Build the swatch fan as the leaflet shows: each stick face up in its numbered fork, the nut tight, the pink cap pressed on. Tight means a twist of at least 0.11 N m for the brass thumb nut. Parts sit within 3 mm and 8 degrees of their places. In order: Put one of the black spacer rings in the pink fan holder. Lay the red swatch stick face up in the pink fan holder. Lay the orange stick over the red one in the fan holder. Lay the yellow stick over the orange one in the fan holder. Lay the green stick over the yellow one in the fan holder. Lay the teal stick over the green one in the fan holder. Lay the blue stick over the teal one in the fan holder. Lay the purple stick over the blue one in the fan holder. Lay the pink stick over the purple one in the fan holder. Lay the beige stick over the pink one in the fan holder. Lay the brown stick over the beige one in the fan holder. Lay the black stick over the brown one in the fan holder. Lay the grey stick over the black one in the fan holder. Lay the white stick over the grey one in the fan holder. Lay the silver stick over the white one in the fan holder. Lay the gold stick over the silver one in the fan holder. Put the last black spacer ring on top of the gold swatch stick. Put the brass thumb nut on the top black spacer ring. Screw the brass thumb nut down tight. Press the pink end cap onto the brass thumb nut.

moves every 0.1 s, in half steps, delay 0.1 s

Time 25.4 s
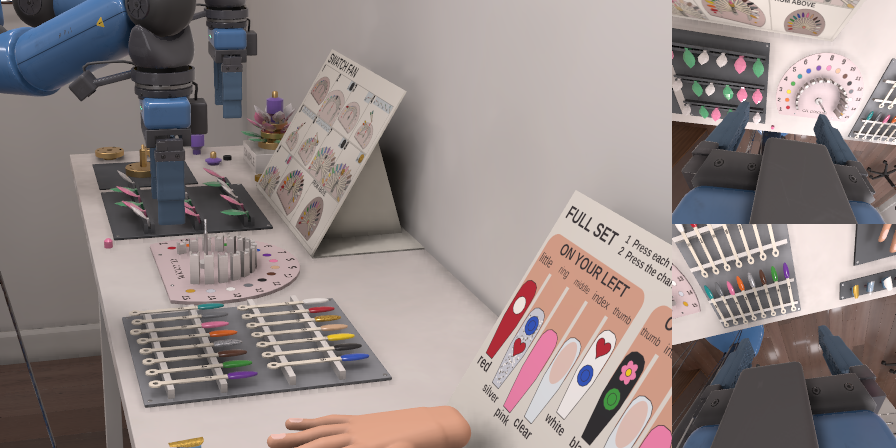C518 R451593555500600500522500402094e388557597 L456593690500600500522500402094e381552709

hold
R500504500 L500504500
R500516500e500518500 L500516500e500518500
R500532500e500536500 L498534499e500536500
R500546500e499544502 L500546500e500544500
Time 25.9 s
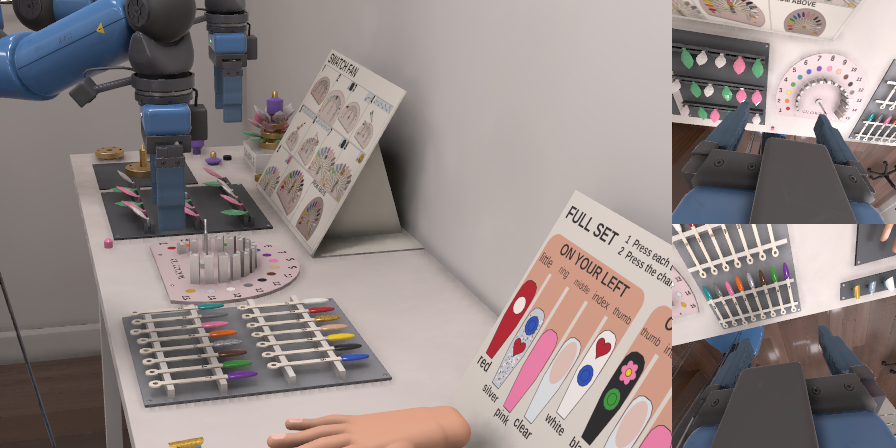C518 R451597555500600500522500402094e388561597 L456597690500600500522500402094e381556709

R500552500e498542503 L500552500e497542500
R499548502e499542502 L500546500e497542500
R499542502e500542500 L500542500e500542500
R500540500e500542500 L500540500e500542500
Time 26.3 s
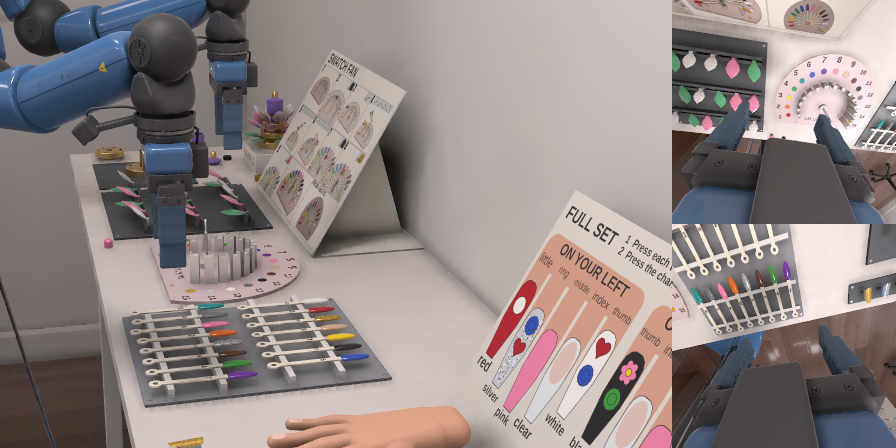C518 R451608555500600500522500402094e388571598 L457608690500600500522500402094e381565709

R500540500e500542500 L499540502e500542500
R500532500e501540498 L500532500e500540500
R500518500e502532497 L500518500e503532500
hold
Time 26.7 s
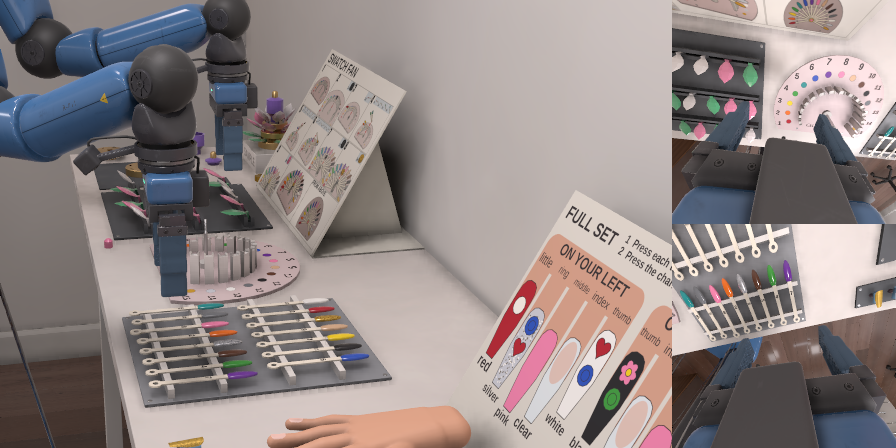C518 R451615555500600500522500402094e388579597 L457615690500600500522500402094e381574709

hold
hold
hold
hold
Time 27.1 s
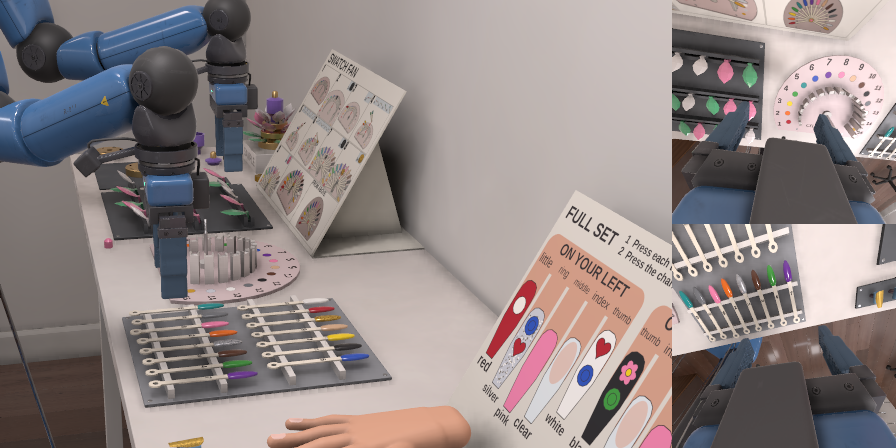C518 R451615555500600500522500402094e388579597 L456615690500600500522500402094e381574709

L498502509500500500460
L496502525500498497460
L490504561501498493460
L486506596502496491500
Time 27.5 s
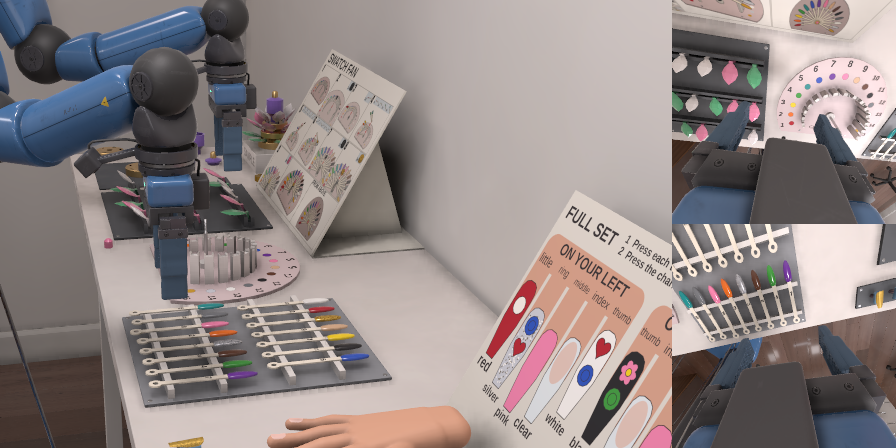C518 R452615554500600500522500402094e388579597 L456615696502600500523499403086e378576712

L481510618503494490460
L481510628504494488460
L480512629504496488500
L480512629504496488500
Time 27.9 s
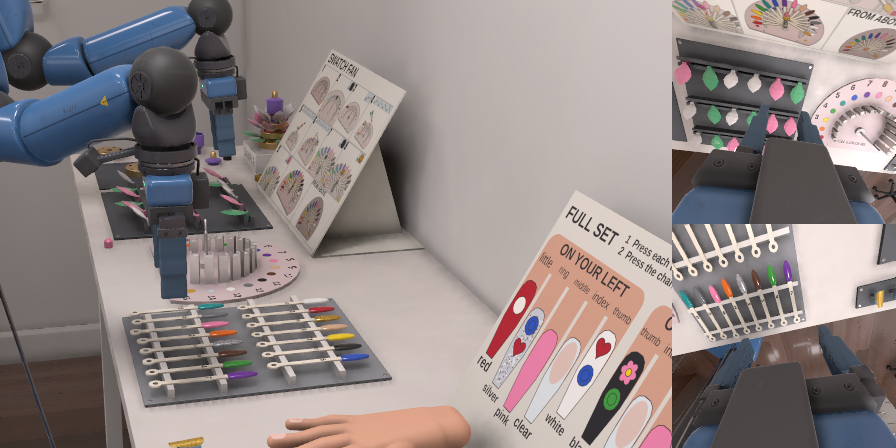C518 R451615555500600500522500402094e388579597 L451618723511599502526499404031e368580720

L481510630504494488500
L481510630504494488500
L480510632506494489500
L480512632507494488500
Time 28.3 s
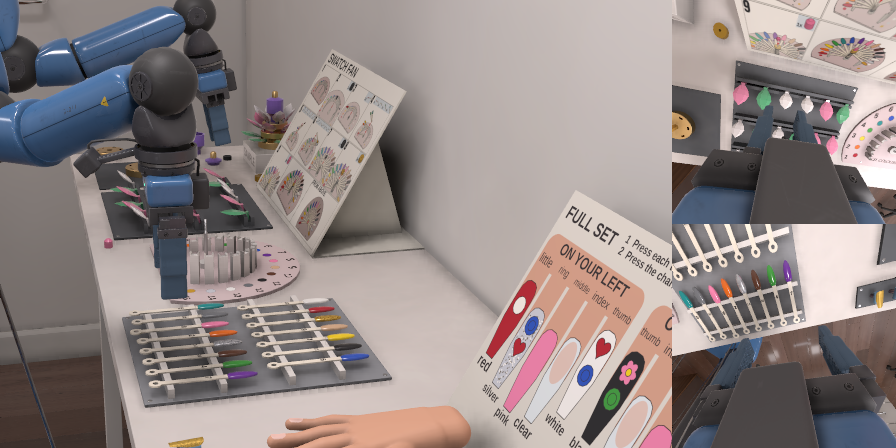C518 R451615555500600500522500402094e388579597 L447620752519598505530499405031e361581726

L482512633506494487500
L482510633504494488500
L481508630506494489500
L481510630507494488500
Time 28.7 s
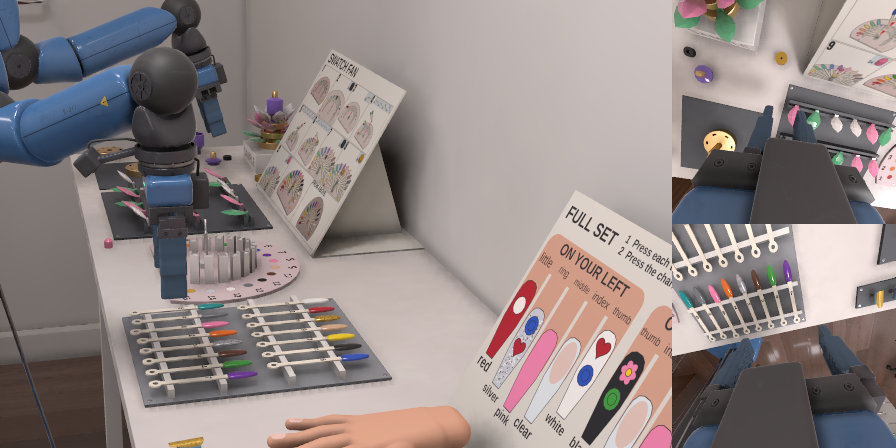C518 R451615555500600500522500402094e388579597 L442622781528596509534499406031e360581732

L480510632507494488500
L483510632506494489500
L487516627506496489500
L491524615505496491500
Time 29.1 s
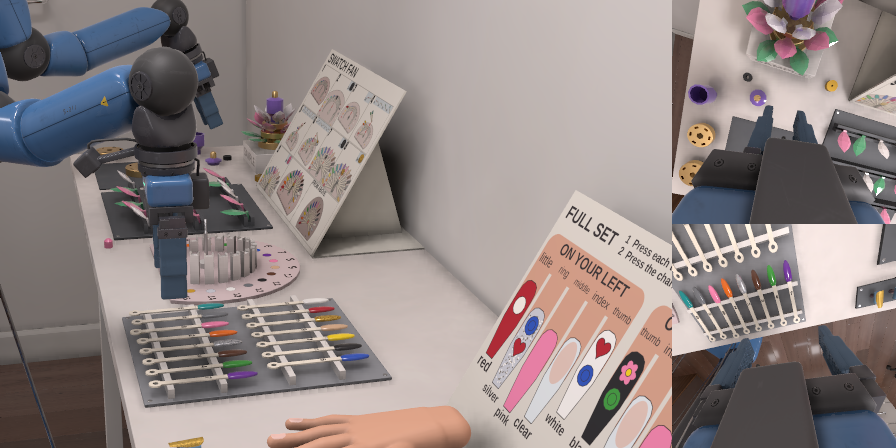C518 R451615555500600500522500402094e388579597 L438625809535592514538500407031e363578743

L502538588503496492500
L512546563504496495500
L517544536502498497500
L516534515
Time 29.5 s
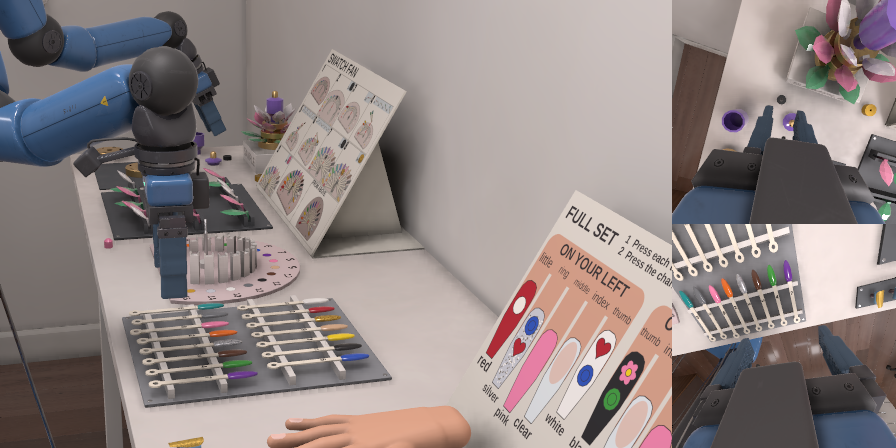C518 R451615555500600500522500402094e388579597 L439635824539591516540500408031e367574752

L512520504
L506508502
hold
hold
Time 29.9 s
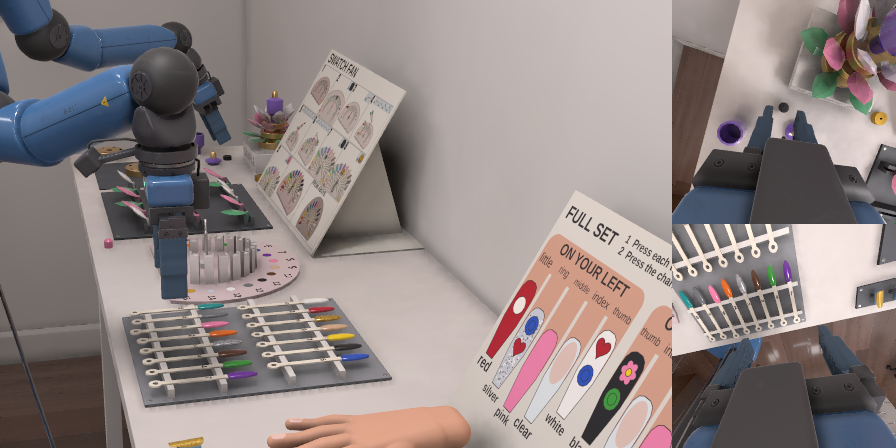C518 R451615555500600500522500402094e388579597 L441638825539591517540500408031e368573753

hold
L506510499
L510520503
L513530506
L515534507
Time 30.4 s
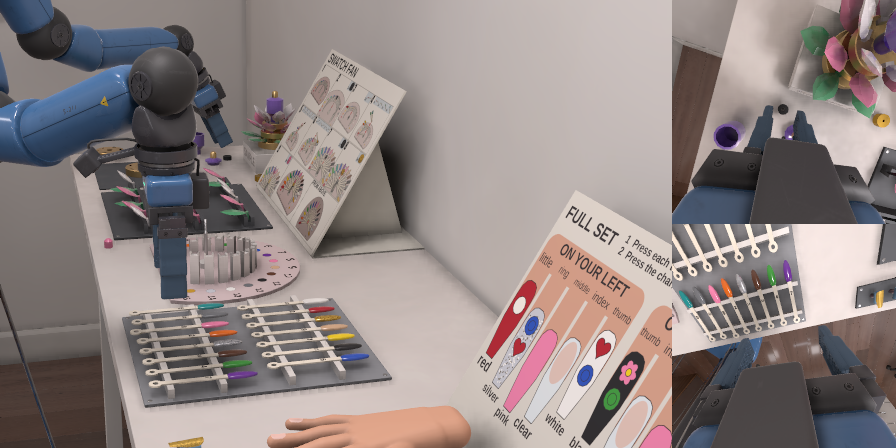C518 R451615555500600500522500402094e388579597 L442641825539591517540500408031e370571755

L513530506
L510522503500500500469
L504512501
L502502501
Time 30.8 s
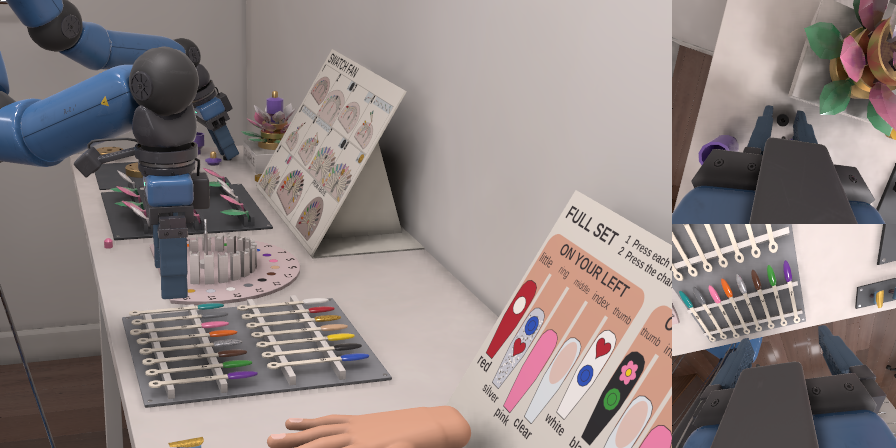C518 R451615555500600500522500402094e388579597 L445647826539591517540500408031e373568758

L500500500
hold
hold
hold
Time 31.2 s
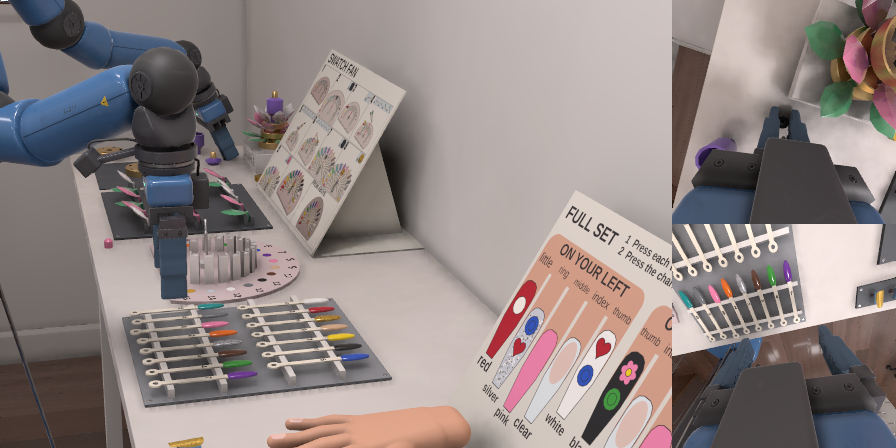C518 R451615555500600500522500402094e388579597 L445647826539591517540500408016e373568759

hold
L494488498
L488474496
L481456492
L473442486
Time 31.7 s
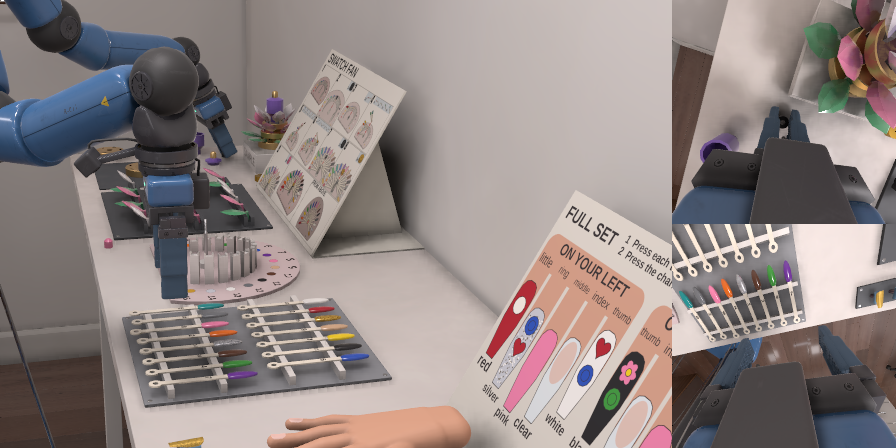C518 R452615555500600500522500402094e388579597 L444644826539591517540500408016e372570757

L464442474
L458450459
L449458439
L441462426
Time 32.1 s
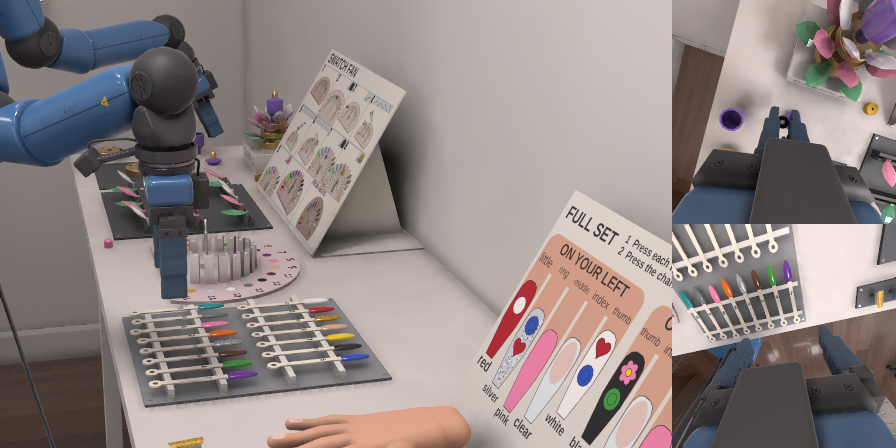C518 R451615555500600500522500402094e388579597 L435631819539590517540500408016e360578744

L441468423
L449472432
L465482454
L483492476
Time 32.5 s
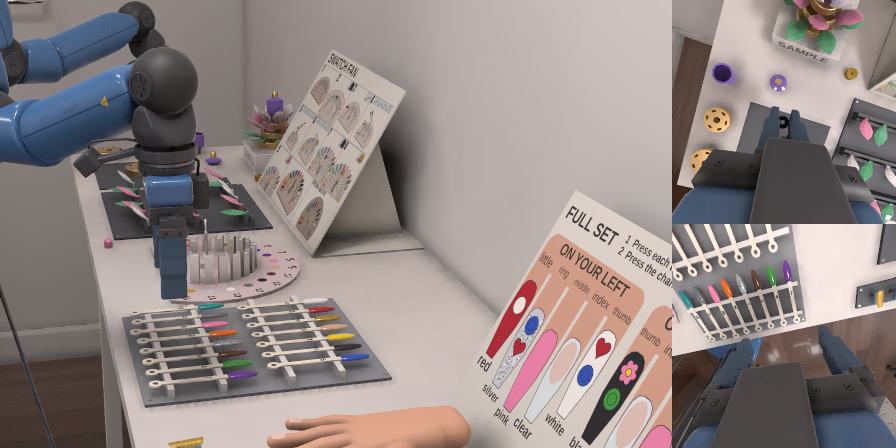C518 R451615554500600500522500402094e388579597 L423624803539590517540500408016e350583731

L496498492
hold
hold
hold
